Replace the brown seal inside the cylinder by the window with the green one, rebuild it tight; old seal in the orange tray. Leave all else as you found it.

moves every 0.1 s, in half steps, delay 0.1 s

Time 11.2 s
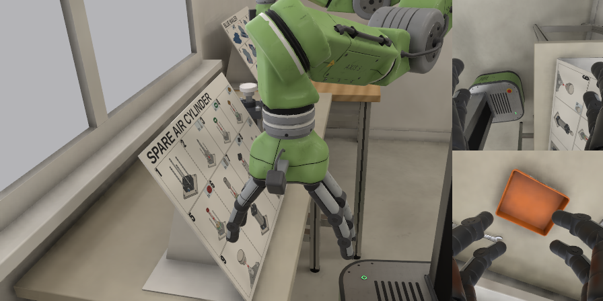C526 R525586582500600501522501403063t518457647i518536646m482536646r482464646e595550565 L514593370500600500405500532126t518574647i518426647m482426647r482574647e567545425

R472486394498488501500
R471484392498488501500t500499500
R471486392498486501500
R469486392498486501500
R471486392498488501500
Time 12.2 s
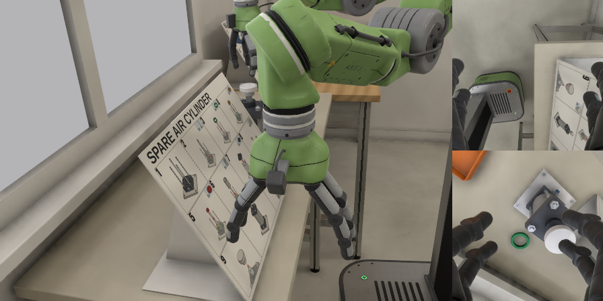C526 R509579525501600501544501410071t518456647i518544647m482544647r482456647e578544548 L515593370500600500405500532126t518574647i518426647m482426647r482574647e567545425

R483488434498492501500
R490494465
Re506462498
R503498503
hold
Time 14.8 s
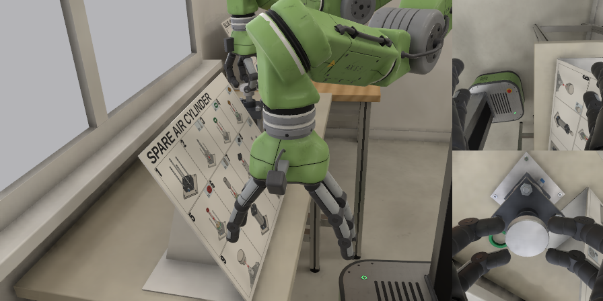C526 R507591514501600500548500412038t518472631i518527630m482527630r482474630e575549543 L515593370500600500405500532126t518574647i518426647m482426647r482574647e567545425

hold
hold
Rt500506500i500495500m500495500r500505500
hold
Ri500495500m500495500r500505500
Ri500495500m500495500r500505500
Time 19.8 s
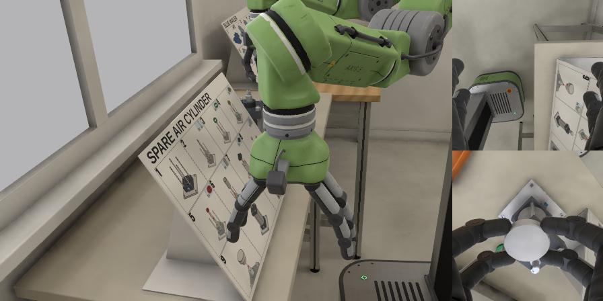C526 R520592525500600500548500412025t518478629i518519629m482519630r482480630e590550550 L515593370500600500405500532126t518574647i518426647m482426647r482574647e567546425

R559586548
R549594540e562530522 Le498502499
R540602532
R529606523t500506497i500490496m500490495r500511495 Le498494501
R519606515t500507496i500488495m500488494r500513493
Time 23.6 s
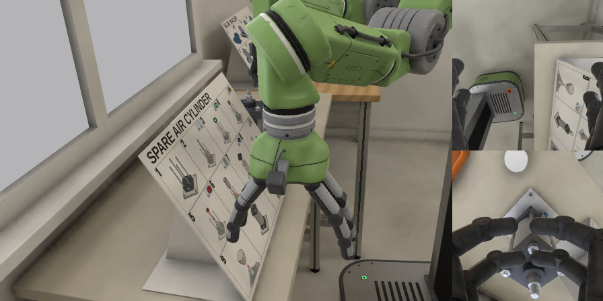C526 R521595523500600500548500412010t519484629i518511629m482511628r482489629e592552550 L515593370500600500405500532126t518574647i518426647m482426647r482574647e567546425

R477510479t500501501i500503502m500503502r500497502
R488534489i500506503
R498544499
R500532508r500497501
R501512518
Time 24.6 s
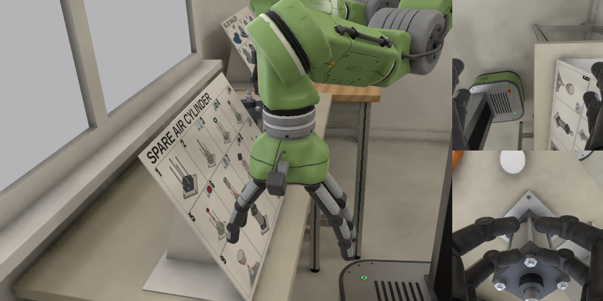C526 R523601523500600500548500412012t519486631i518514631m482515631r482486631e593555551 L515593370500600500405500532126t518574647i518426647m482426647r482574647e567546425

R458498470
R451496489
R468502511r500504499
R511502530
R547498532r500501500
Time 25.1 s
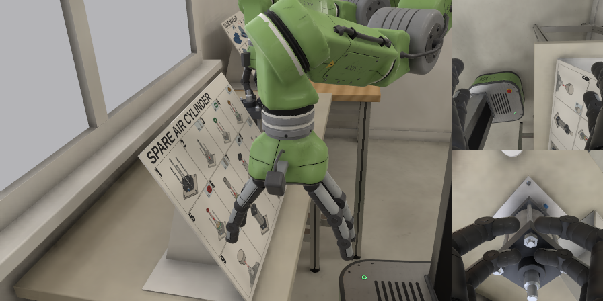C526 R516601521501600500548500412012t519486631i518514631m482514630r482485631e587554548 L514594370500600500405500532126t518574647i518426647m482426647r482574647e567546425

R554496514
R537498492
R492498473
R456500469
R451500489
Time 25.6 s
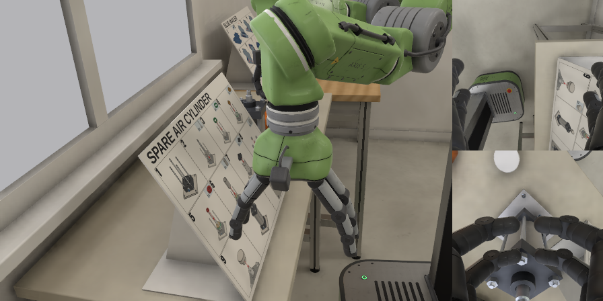C526 R522601521500600501548500412012t519486631i518514631m482514630r482483632e592555550 L515592371500600500405500532126t518574647i518426647m482426647r482574647e567546425

R470500511r500504498
R513500532
R547496532
R552496514
R533500493 L508492506
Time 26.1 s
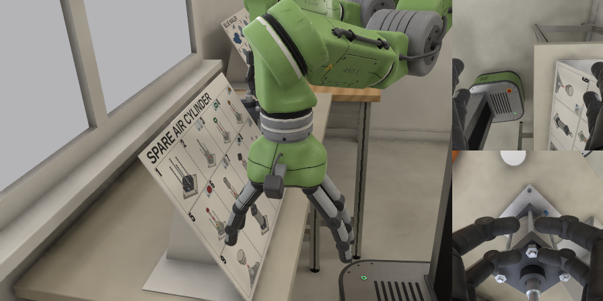C526 R521601523500600500548500412012t519486631i518514631m482516631r482486630e591555550 L514594370500600500405500532126t518574647i518426647m482426647r482574647e567546425

R490500472
R457500466
R459498474500498500500
Rr500504500
hold
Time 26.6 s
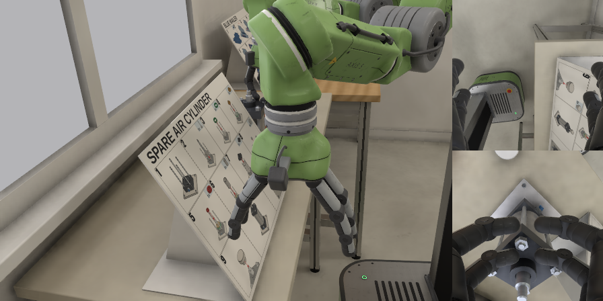C526 R518601518500600500549500413012t519486631i518514631m482514630r482484631e587554548 L515593370500600500405500532126t518574647i518426647m482426647r482574647e567546425

Rr500501500
R507496509
R497498520
R492498529
R514500534
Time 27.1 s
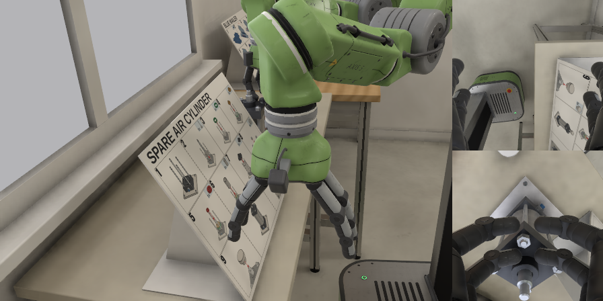C526 R517601520500600500549500413012t519486631i518514631m482514630r482486631e587554548 L515593370500600500405500532126t518574647i518426647m482426647r482574647e567546425

R540500530
R547502512
R532498489
R494498471
R460500470
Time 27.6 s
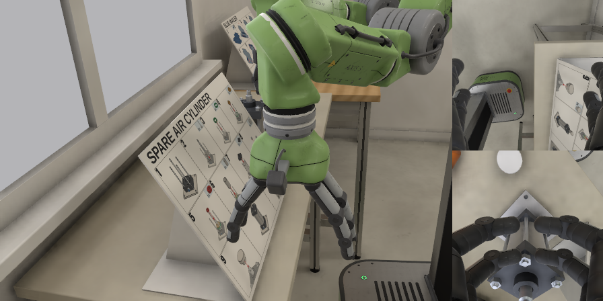C526 R523600522500600500549500413012t519486631i518514631m482515631r482486631e593555550 L515593370500600500405500532126t518574647i518426647m482426647r482574647e567546425

R453498488r500502499
R473500514
R511498532
R547498532
R551496512
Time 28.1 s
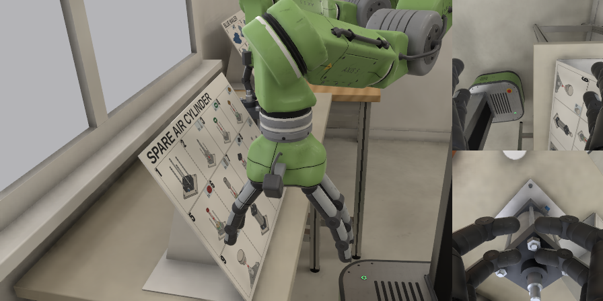C526 R518600522500600500549500413012t519486631i518514631m482517632r482485631e588554549 L514594370500600500405500532126t518574647i518426647m482426647r482574647e567546425

R533498491
R490500472
R456500469
R451498489
R470502511r500504499
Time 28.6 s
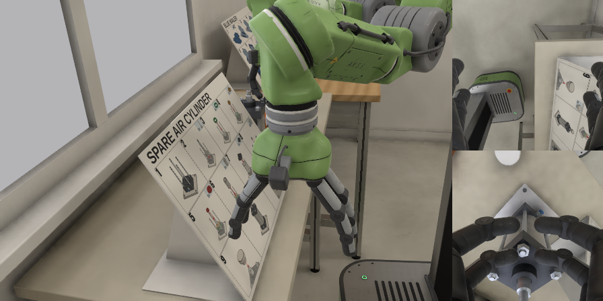C526 R519600519500600500548500412012t519486631i518514631m482514630r482483631e589555548 L515592371500600500405500532126t518574647i518426647m482426647r482574647e567546425

R511500532
R547496534
R552496514
R535498490
R492498471
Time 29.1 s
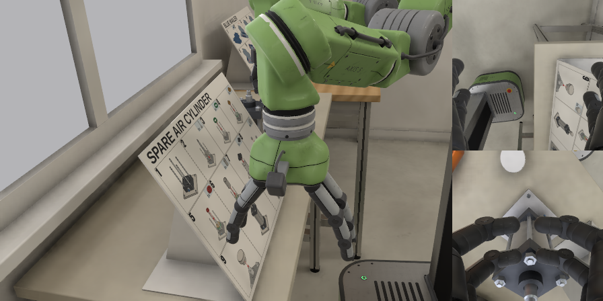C526 R523600523500600500549500413012t519486631i518514631m482515631r482486630e593555551 L515593370500600500405500532126t518574647i518426647m482426647r482574647e567546425

R456500469
R451500489
R460498505r500503500
R506502527
R542498532
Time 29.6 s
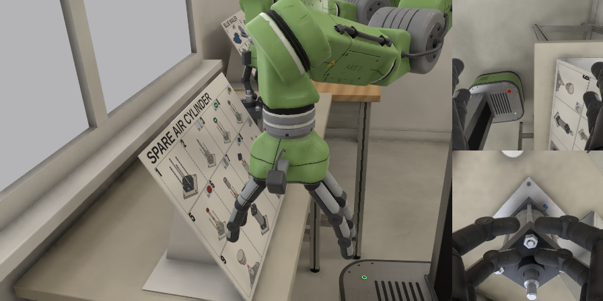C526 R516600521500600500549500413012t519486631i518514631m482514630r482486631e587554548 L514594370500600500405500532126t518574647i518426647m482426647r482574647e567546425

R552496514
R540498493
R496498472
R458500468
R453500482
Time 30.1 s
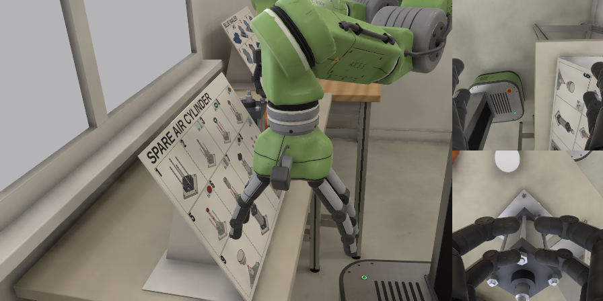C526 R522600521500600501548501412012t519486631i518514631m482514630r482482632e592555550 L516592371500600500405500532126t518574647i518426647m482426647r482574647e567546425

R470500496
R491500507
hold
hold
hold
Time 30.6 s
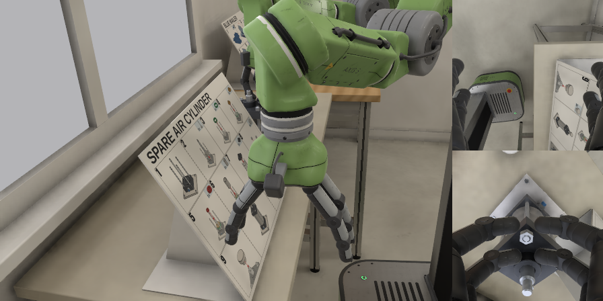C526 R516600519500600500549500413012t519486631i518514631m482514630r482486631e586554548 L514593370500600500405500532126t518574647i518426647m482426647r482574647e567546425

hold
hold
R498502499
R498500499
hold
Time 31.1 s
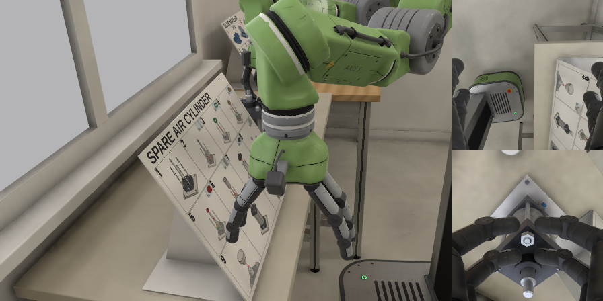C526 R516601519500600500549500413012t519486631i518514631m482514630r482486631e586554548 L514593370500600500405500532126t518574647i518426647m482426647r482574647e567546425

hold
R503498503
hold
R499500504
R496500509
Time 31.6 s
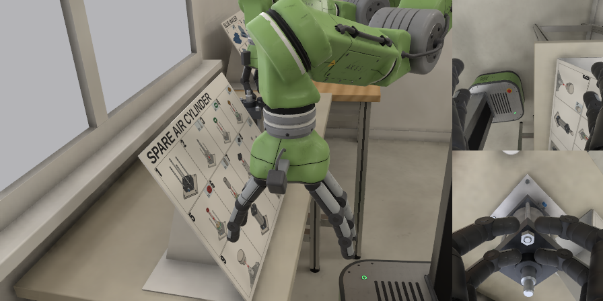C526 R516600519500600500549500413012t519486631i518514631m482514630r482486631e586554548 L515593370500600500405500532126t518574647i518426647m482426647r482574647e567546425

R503500518
R529500527
R549498526
R550502507
R527500486
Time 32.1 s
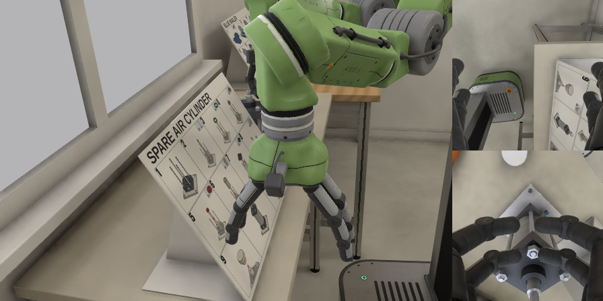C526 R521600523500600500549500413012t519486631i518514631m482517631r482486631e590555550 L514594370500600500405500532126t518574647i518426647m482426647r482574647e567546425

R485500471
R457500473
R454498492
R480500518
R520498534
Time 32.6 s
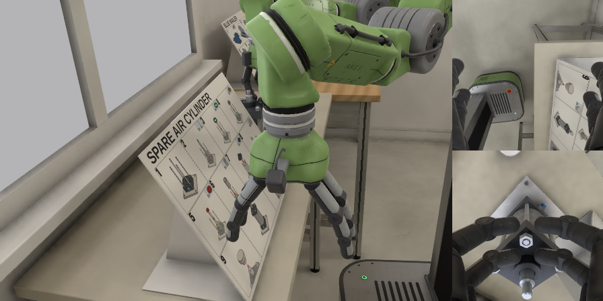C526 R516601520501600500549500413012t519486631i518514631m482514630r482485631e586554547 L514593370500600500405500532126t518574647i518426647m482426647r482574647e567546425

R548496530
R550498507
R527500486
R483500469
R452500472
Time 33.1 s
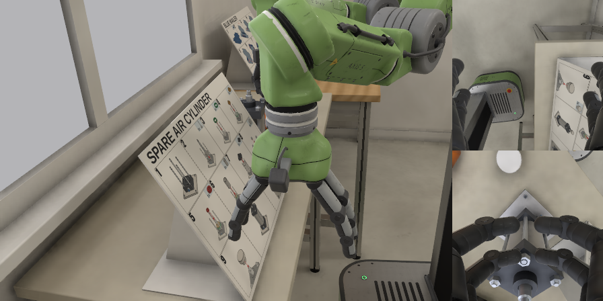C526 R523600521500600500549500413012t519486631i518514631m482515631r482485631e593556550 L515593370500600500405500532126t518574647i518426647m482426647r482574647e567546425

R449496490
R478502517
R520500534
R551496531
R552496508
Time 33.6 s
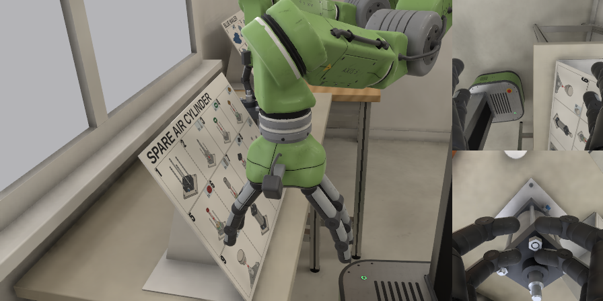C526 R517600522500600500549500413012t519486631i518514631m482517632r482486631e588555549 L514594369500600501405500532126t518574647i518426647m482426647r482574647e567546425

R528500488
R483500469
R454500471
R451496489
R478502517
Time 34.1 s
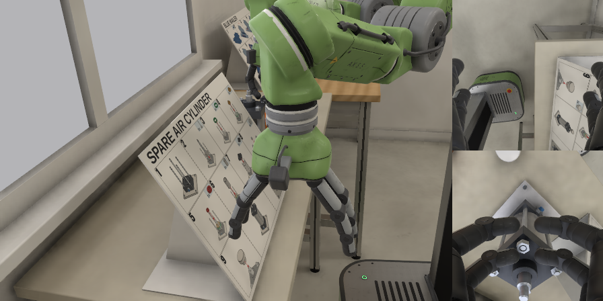C526 R518600519500600500549500413012t519486631i518514631m482514630r482484631e588555548 L515593371500600500405500532126t518574647i518426647m482426647r482574647e567546425

R520498534
R551496531
R550496509
R525500487
R483500469
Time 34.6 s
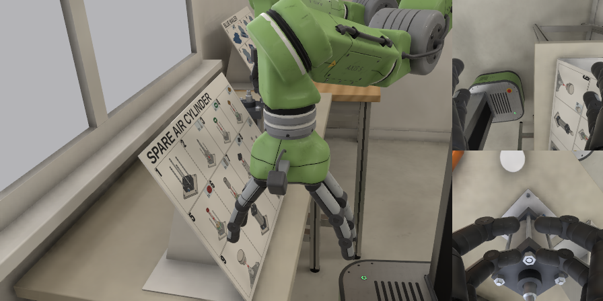C526 R523600523500600500549500413012t519486631i518514631m482515631r482486631e592556550 L515593370500600500405500532126t518574647i518426647m482426647r482574647e567546425

R454502471
R449498490
R478502517
R520498534
R551496531
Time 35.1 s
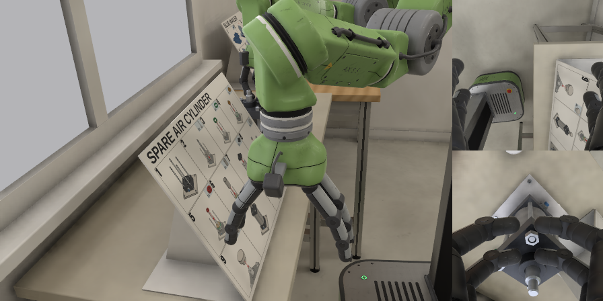C526 R515600521501600500549500413012t519486631i518514631m482514630r482485631e586555548 L514594370500600500405500532126t518574647i518426647m482426647r482574647e567546425

R550496509
R525500487
R483500469
R454500469
R453498482
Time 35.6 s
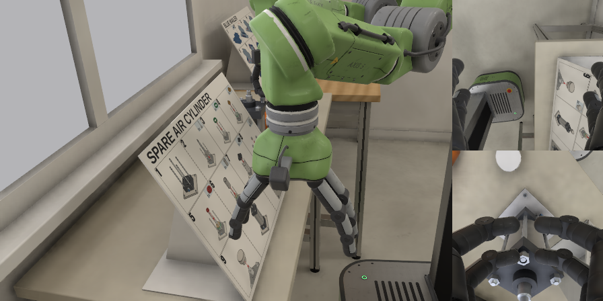C526 R521600521500600500548500412012t519486631i518514631m482514630r482482632e591556549 L515592371500600500405500532126t518574647i518426647m482426647r482574647e567546425

R477502500
R496498507
hold
hold
hold
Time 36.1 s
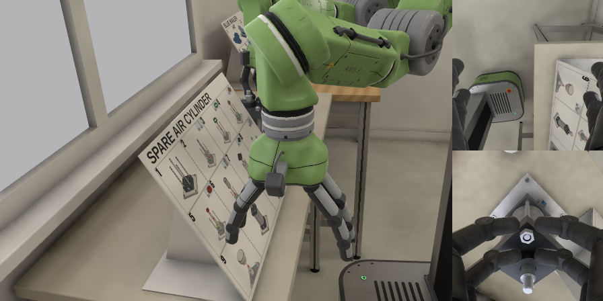C526 R516600519500600500549500413012t519486631i518514631m482514630r482486631e586555547 L515593370500600500405500532126t518574647i518426647m482426647r482574647e567546425

hold
R496502507
R498502515
R522500525
R548498528
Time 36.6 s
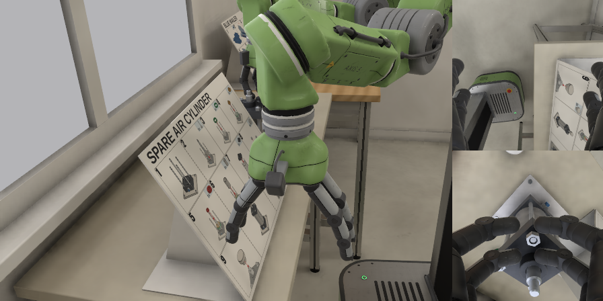C526 R516600521500600500549500413012t519486631i518514631m482514630r482486631e586555548 L514593370500600500405500532126t518574647i518426647m482426647r482574647e567546425

R549498511
R530500489
R490500472
R460500468
R457498481
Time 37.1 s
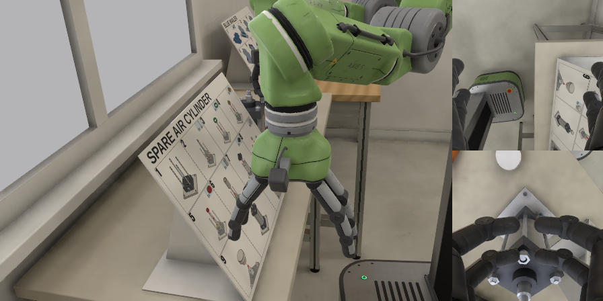C526 R521600520500600500549500413012t519486631i518514631m482514630r482483632e591556549 L515593371500600500405500532126t518574647i518426647m482426647r482574647e567546425

R475500501
hold
hold
hold
hold
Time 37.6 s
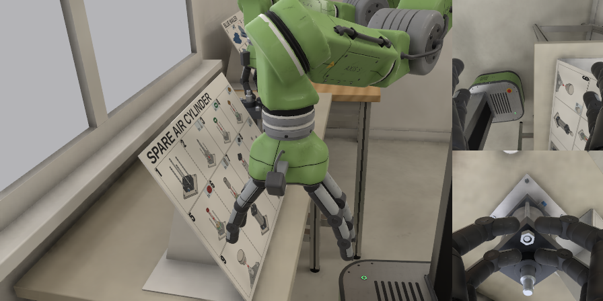C526 R516600519500600500549500413012t519486631i518514631m482514630r482486631e586555547 L515593370500600500405500532126t518574647i518426647m482426647r482574647e567546425

hold
hold
R500476500
R498452499
R476436488
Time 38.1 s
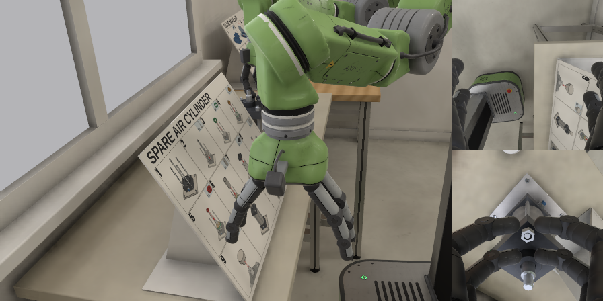C526 R515597519500600500549500413012t519486631i518514631m482514630r482486631e586554547 L514593370500600500405500532126t518574647i518426647m482426647r482574647e567546425

R453440474
R431456462
R423484457
R439526468
R463560481
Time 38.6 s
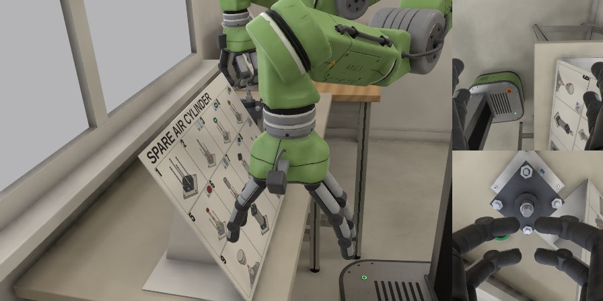C526 R501588511501600501549500413012t519486631i518514631m482514630r482486631e571544541 L514593370500600500405500532126t518574647i518426647m482426647r482574647e567546425

R488570493
R500558500
R507536496
R505514488
R481500476
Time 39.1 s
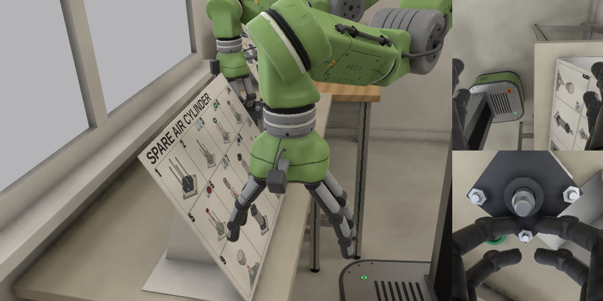C526 R498601508501600500549500413012t519486631i518514631m482514630r482486631e568548539 L515593370500600500405500532126t518574647i518426647m482426647r482574647e567546425

R457498473
R455498490m500501500
R477500515
R516498533
R547496534
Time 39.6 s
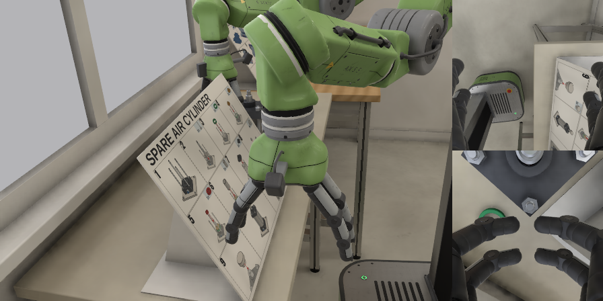C526 R490602507501600500549500413012t519486631i518514631m482515630r482486631e561544536 L514594370500600500405500532126t518574647i518426647m482426647r482574647e567546425

R551498512
R533500491i500496498
R490498472
R456500469
R451498487
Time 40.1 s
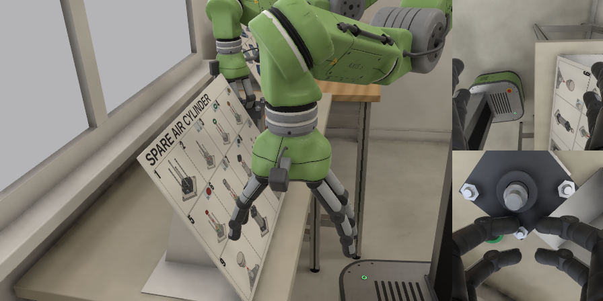C526 R496602507500600501548500412014t519484631i518514630m482515630r482486631e567548538 L515593371500600500405500532126t518574647i518426647m482426647r482574647e567546425

R470502511
R513500532
R548494536
R554496516
R535500492
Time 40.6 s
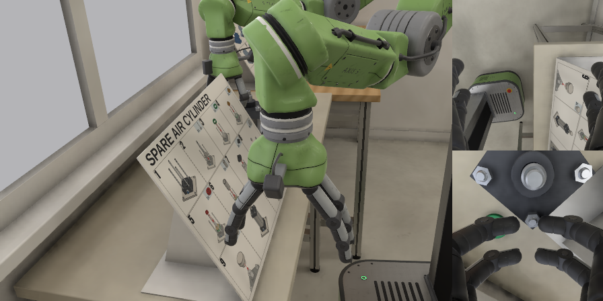C526 R495601509500600500549500413015t519486631i518517631m482515630r482486631e565547539 L514594370500600500405500532126t518574647i518426647m482426647r482574647e567546425

R492498471
R458500468
R453498488
R472500510
R513500532
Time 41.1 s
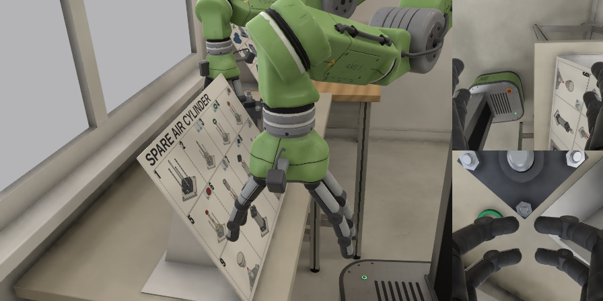C526 R491601506501600501549500413013t519485631i518514630m482515630r482486631e562544536 L514593370500600500405500532126t518574647i518426647m482426647r482574647e567546425

R546494537
R546494529
hold
R504500505
hold
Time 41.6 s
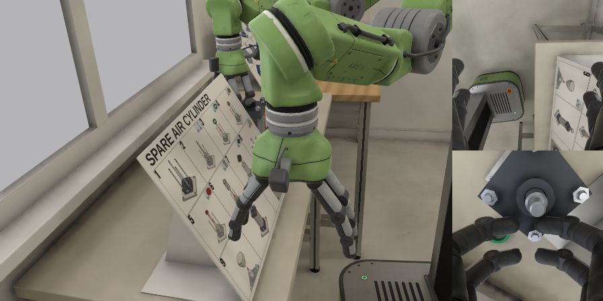C526 R497601511499600500549500413013t519486631i518514630m482515630r482486631e568549540 L515593370500600500405500532126t518574647i518426647m482426647r482574647e567546425

hold
hold
R506496500
Ri500501501
R505496503
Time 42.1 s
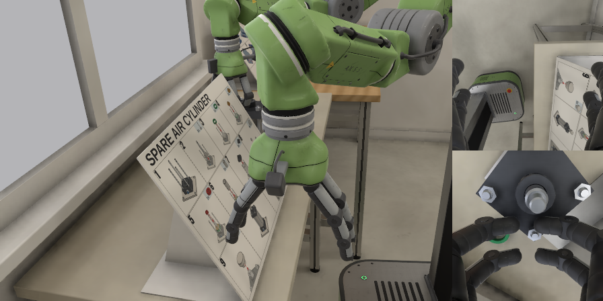C526 R496601510500600500549500413012t519486631i518514630m482515630r482486631e568549540 L514593370500600500405500532126t518574647i518426647m482426647r482574647e567546425

hold
hold
hold
R511498487
R513498473
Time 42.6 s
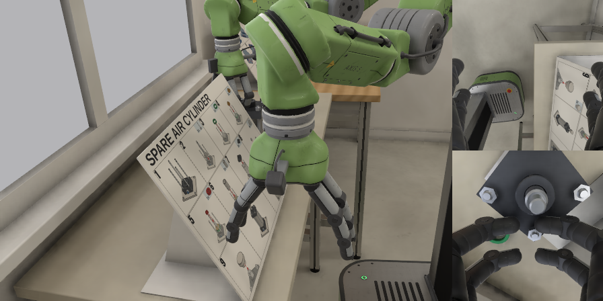C526 R496601510500600500549500413013t519486631i518515631m482515630r482486631e568549540 L514593370500600500405500532126t518574647i518426647m482426647r482574647e567546425

R491498467
R463498473
R453496488
R468500511
R509502531
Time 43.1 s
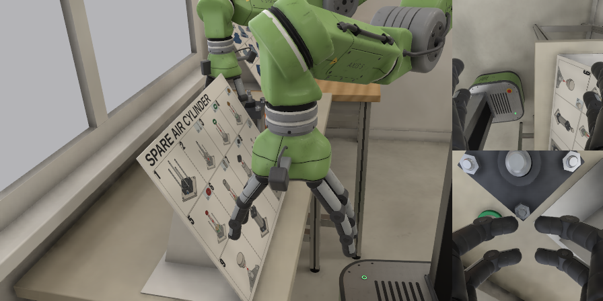C526 R492601506500600500549500413014t519485631i518515631m482515630r482486631e562544536 L515593370500600500405500532126t518574647i518426647m482426647r482574647e567546425

R545496533
R552496514
R535498492i500497498
R494498471i500498499
R458500470i500499500
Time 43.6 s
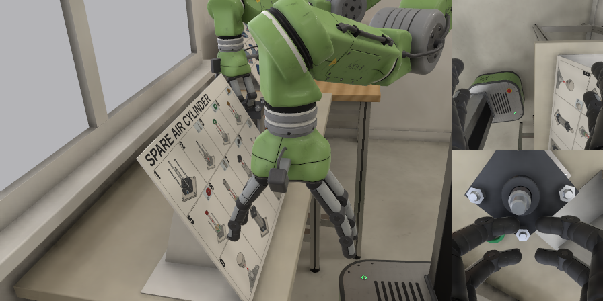C526 R498601507500600500549500413013t519486631i518515631m482515630r482486631e568549539 L515593370500600500405500532126t518574647i518426647m482426647r482574647e567546425

R451498489
R457498504
R506506527
R542498532
R554494514
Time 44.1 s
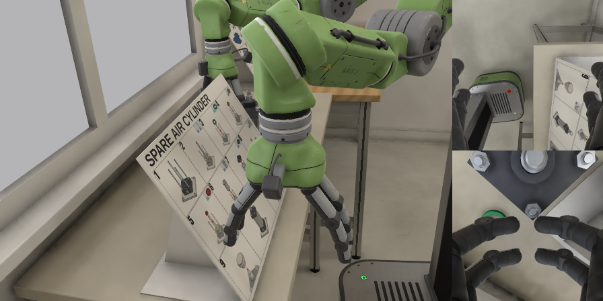C526 R492601508500600500549500413014t519486631i518516632m482515630r482486631e563545537 L513594369501600501405500532126t518574647i518426647m482426647r482574647e567546425

R542496494
R497496474
R458500470
R451500489
R467500509
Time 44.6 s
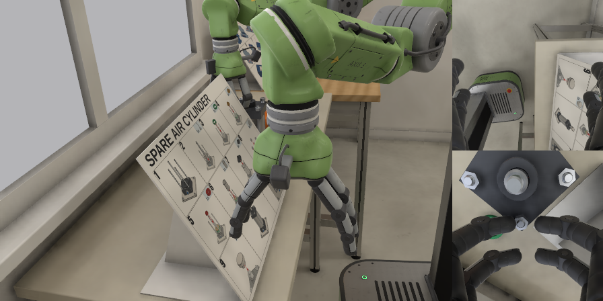C526 R493600505500600500549500413015t519483632i518514631m482515630r482486631e564546537 L515592371500600500405500532126t518574647i518426647m482426647r482574647e567546425

R511502530
R547494534
R554494516
R535498492i500497498
R492498471i500499499
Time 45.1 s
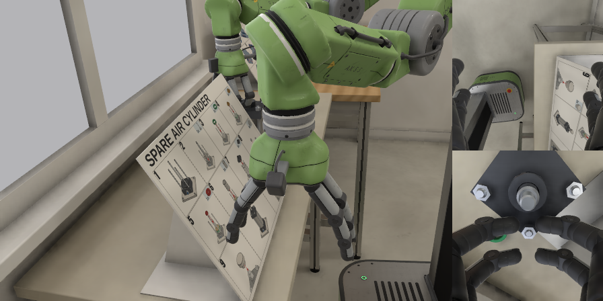C526 R498600509500600500549500413013t519486631i518515631m482515630r482486631e568549539 L515593370500600500405500532126t518574647i518426647m482426647r482574647e567546425

R458502468
R451500489
R456496504
R506504527
R542498532
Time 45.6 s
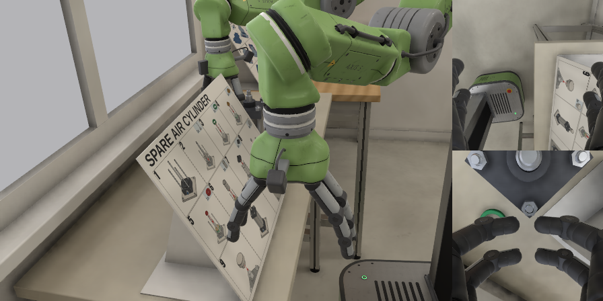C526 R491601507501600500549500413013t519486631i518514630m482515630r482486631e561544536 L514594370500600500405500532126t518574647i518426647m482426647r482574647e567546425

R552496521
R540498509
R516496499
hold
hold
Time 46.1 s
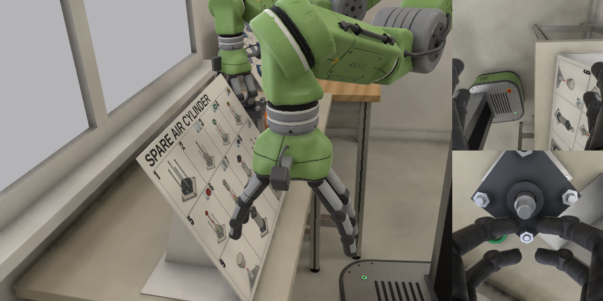C526 R499600509500600500549500413013t519486631i518515631m482515630r482486631e568549539 L516592371500600500405500532126t518574647i518426647m482426647r482574647e567546425

hold
hold
hold
R510496505
R510494507
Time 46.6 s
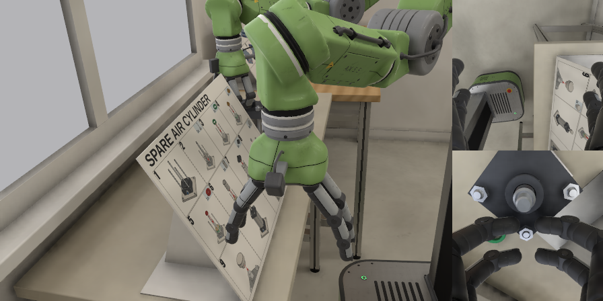C526 R497600509500600500549500413013t519486631i518515631m482515630r482486631e568549539 L514593370500600500405500532126t518574647i518426647m482426647r482574647e567546425

hold
hold
hold
R502500501
hold
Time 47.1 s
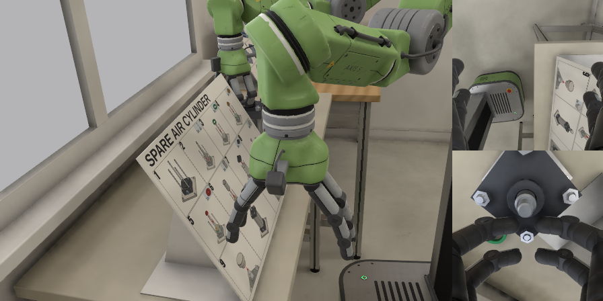C526 R498600509500600500549500413013t519486631i518515631m482515630r482486631e569549539 L514593370500600500405500532126t518574647i518426647m482426647r482574647e567546425

R506498498
R507498490
R490500480
R465500473
R454496486
